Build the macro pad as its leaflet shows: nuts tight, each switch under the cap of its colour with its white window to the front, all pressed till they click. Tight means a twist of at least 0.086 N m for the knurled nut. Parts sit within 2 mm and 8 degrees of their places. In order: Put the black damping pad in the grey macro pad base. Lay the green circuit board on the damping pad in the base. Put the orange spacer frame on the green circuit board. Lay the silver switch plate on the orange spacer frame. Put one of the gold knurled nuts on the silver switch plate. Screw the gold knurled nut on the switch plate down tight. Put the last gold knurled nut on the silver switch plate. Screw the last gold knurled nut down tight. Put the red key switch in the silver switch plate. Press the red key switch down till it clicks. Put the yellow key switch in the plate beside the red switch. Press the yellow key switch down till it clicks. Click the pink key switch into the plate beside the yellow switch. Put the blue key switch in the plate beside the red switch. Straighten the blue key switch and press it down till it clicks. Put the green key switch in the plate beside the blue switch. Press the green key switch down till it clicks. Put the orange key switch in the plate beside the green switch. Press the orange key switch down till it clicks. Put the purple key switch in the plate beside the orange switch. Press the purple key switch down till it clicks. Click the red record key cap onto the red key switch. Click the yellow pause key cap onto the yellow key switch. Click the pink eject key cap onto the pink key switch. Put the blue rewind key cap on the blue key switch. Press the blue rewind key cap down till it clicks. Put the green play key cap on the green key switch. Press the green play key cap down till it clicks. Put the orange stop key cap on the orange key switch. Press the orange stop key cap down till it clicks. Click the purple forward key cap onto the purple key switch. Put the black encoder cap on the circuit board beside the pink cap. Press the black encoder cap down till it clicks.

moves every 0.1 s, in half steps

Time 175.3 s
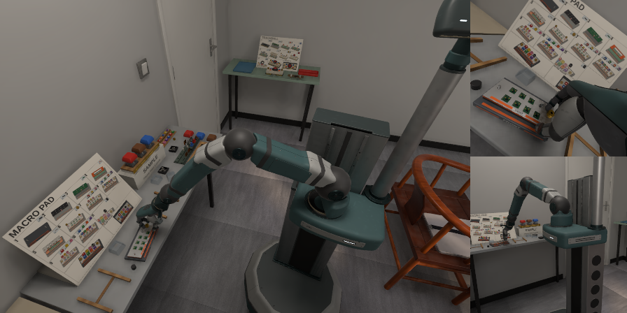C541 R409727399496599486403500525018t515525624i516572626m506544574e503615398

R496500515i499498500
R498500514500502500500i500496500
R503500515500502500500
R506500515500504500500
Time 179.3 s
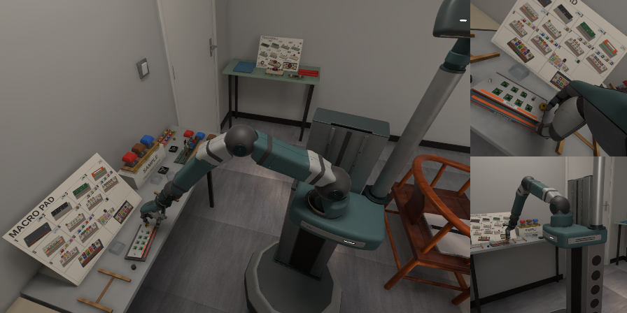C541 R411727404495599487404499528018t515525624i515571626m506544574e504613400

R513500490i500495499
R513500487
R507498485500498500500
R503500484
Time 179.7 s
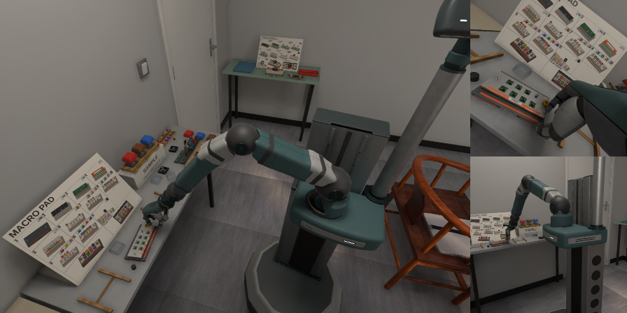C541 R414727402495599486404499528016t515525624i515567625m506543574e505611399

R498500483500496500500
R497500482i500501501
R491500482
R487500487500498500500i500503501
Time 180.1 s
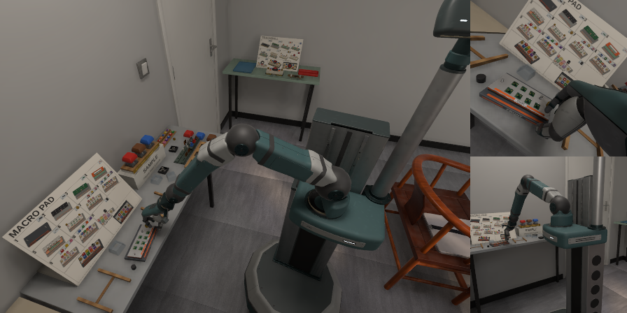C541 R414727399496599486404499526014t515525624i515565625m506543574e505611398

R485500490i500504501
R484500494i500506501
R483500499
R483502502i499507501
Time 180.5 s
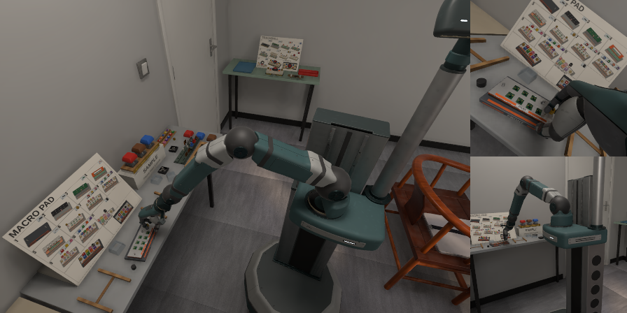C541 R411727398496599486403500525014t515525624i516565625m506543574e504613397

R484500507i499508501
R487500513i499508501
R493500515500502500500i499505500
R496500515i499502500
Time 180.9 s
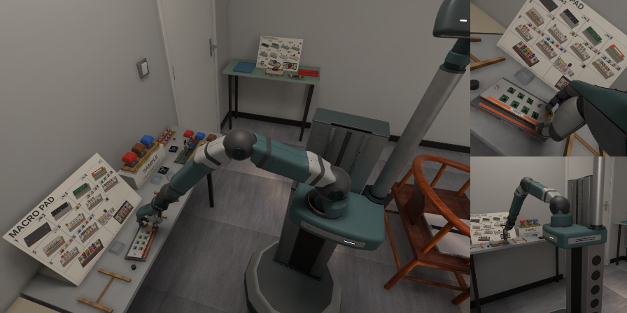C541 R408727400496599486403500526019t515525624i515573626m506544574e503615398

R498500514500502500500i499499500
R501500514500502500500i500496500
R506500515500504500500
R507498516
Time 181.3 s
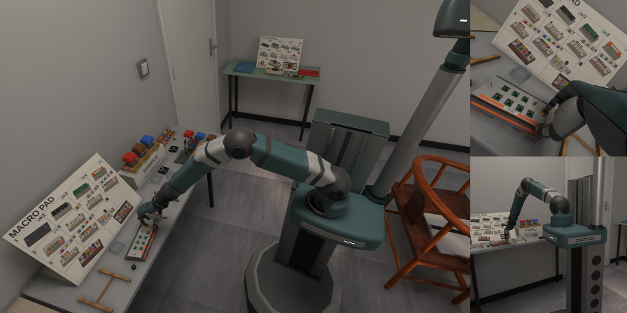C541 R409727403496599486404500528018t515525624i515572626m506544574e503615399

Ri500498499
R502500504
hold
hold
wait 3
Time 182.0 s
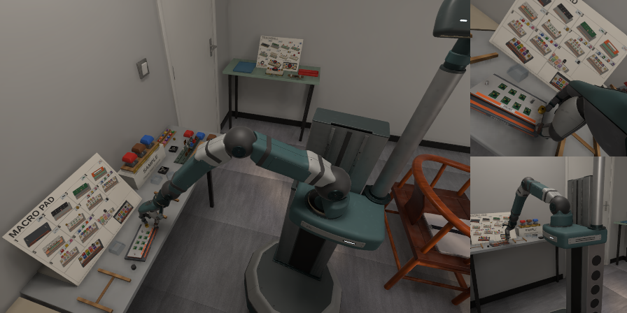C541 R409727404496599487404500528017t515525624i515569625m506544574e503614400

R507500501
R516500500
R518498497
R515500494
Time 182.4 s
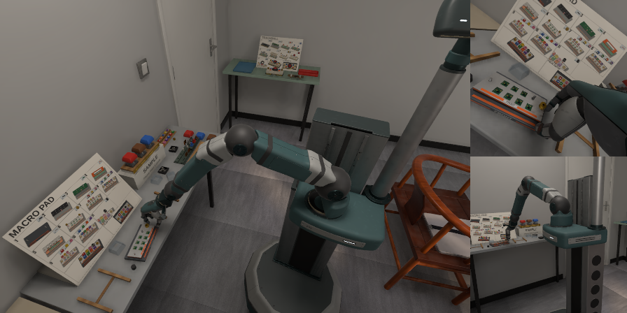C541 R412727404496599487404500528017t515525624i515570625m506544574e504613400

R512500492
R510500488500498500500
R507498485i501498500
R504500483500498500500
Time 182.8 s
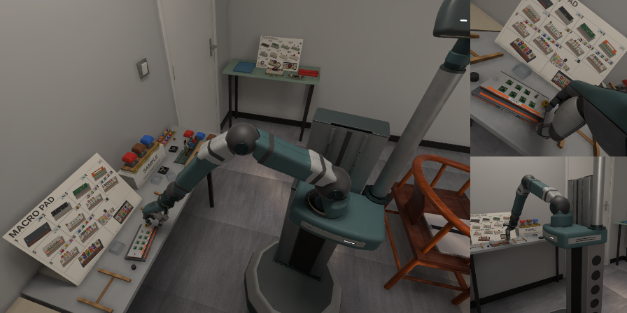C541 R414727403495599486404499528017t515525624i514570625m506544574e505611399

R500502482i501499501
R495500481500496500500i501500501
R490500481
R487500484i500503501
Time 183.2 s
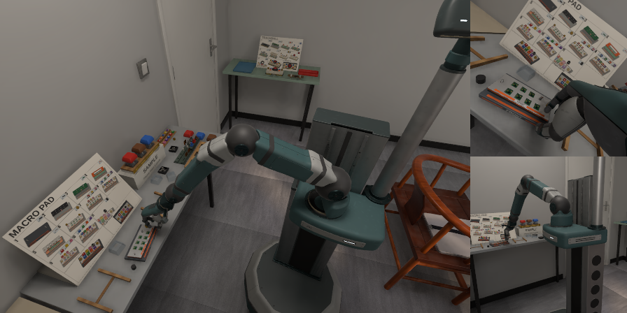C541 R414727399496599486404499526015t515525624i516565625m506544574e505611398

R486502488500498500500i500505501
R485502493
R483502499i500506500
R482500503i499507500
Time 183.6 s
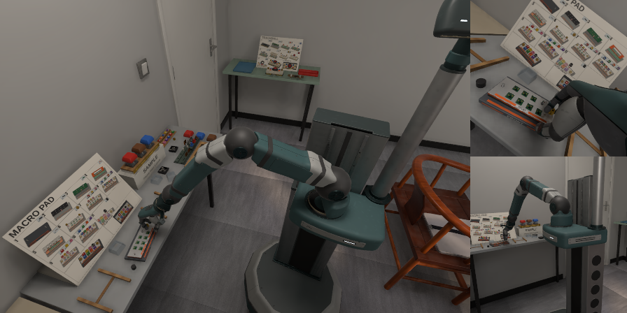C541 R411727398496599486403500525015t515525624i517566625m506544574e504613397

R485500508i499508500
R488500511500502500500i498507501
R493500512i498504501
R496500515500502500500
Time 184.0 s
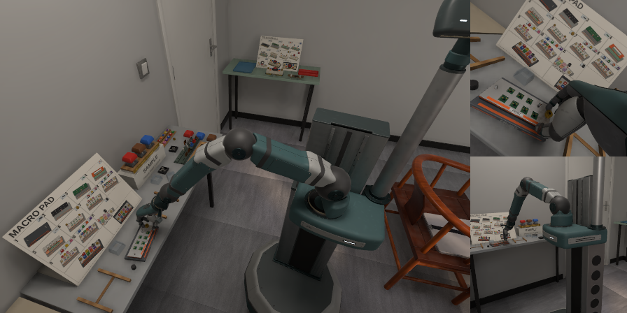C541 R408727400496599486403500526019t515525624i515574626m506544574e503615398

R500500516500502500500i500498500
R503500515500502500500i501496499
R507500511500502500500i501495499
R509500511500502500500
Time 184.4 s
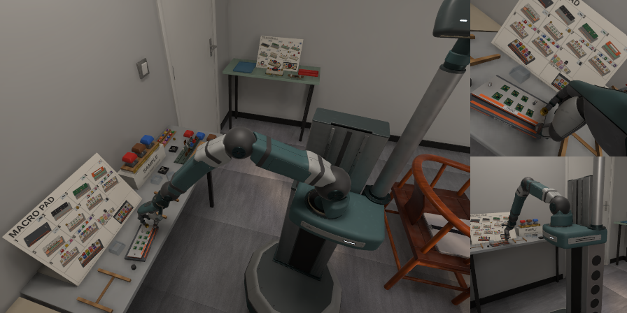C541 R409727403496599486404500528018t515525624i515572626m506544574e503615399

R512500507i500496500
R515500504
R516500500i500496499
R515500497i500494499
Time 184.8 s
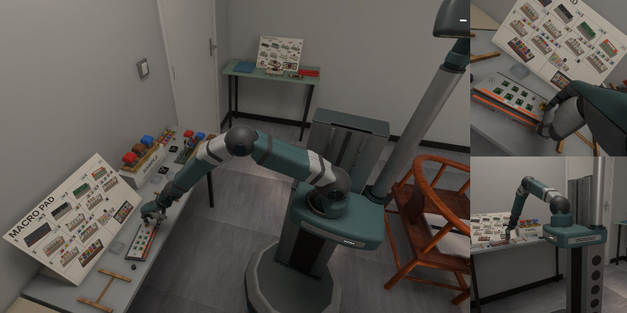C541 R412727404496599487404500528017t515525624i515571626m506544574e504613400

R512498492
R510500488
R507500485500498500500
R503500484
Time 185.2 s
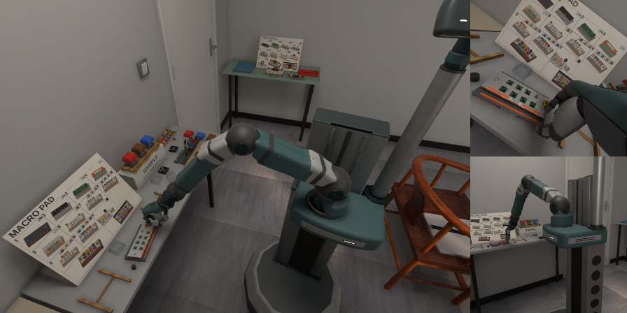C541 R414727402496599486404500528015t515525624i515567625m506543574e505611399

R498500483500496500500
R496500483i501501500
R493500484
R489500485500498500500i501503501
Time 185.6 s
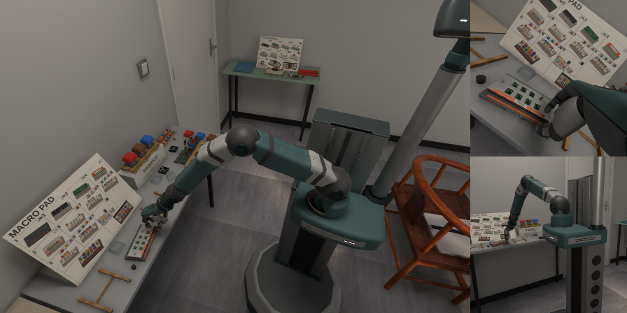C541 R414727399496599486404500526014t515525624i516565624m506543574e505611398

R485502490i500505501
R485502496
R486500498i499506501
R485500503i499507501
